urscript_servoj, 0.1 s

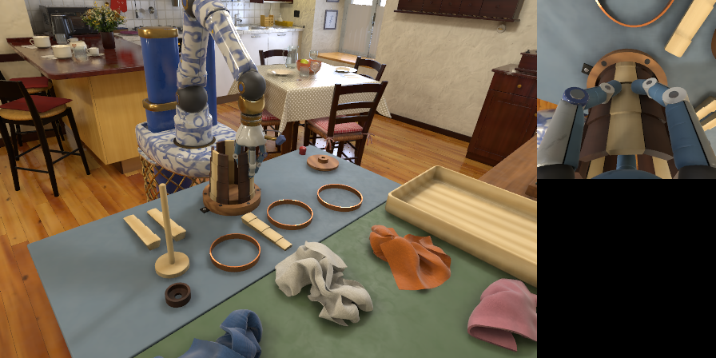R joints 13 16 9 116 -3 49 90, 450 -33 119, 0 0 -100, -3 -100 0, 16, tips 0 -16 147, 15 7 147, -13 8 148. Torso joints 482. Base. Camera 1162 -596 598, -65 58 -49, 65 76 4
servoj([0.2189, 0.2724, 0.1551, 2.0228, -0.0577, 0.8529, 1.5720])
rq_move(226)
set_thumb([0.000, -0.016, 0.147])
set_index([0.015, 0.007, 0.147])
set_middle([-0.013, 0.008, 0.148])
set_torso([0.482])
set_base([0.000, 0.000, 0.0000])

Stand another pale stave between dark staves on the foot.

servoj([0.2241, 0.2690, 0.1551, 2.0319, -0.0533, 0.8418, 1.5626])
rq_move(253)
set_thumb([0.000, -0.012, 0.145])
set_index([0.008, 0.009, 0.145])
set_middle([0.003, -0.002, 0.138])
set_base([0.000, 0.000, 0.0001])
